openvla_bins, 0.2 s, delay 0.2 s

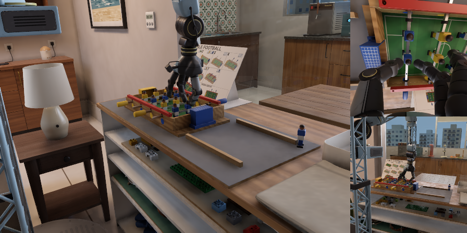R 51 -71 1160, 0 91 42, -53 -35 77, 23, tips 0 -25 175, 30 97 175, 0 22 178, -30 97 175. Base. Camera 420, -6 -94 -32

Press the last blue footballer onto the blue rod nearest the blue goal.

156 125 103 129 142 134 54 128 128 128 128 134 124 128 128 128 128 133 124 128 128 128
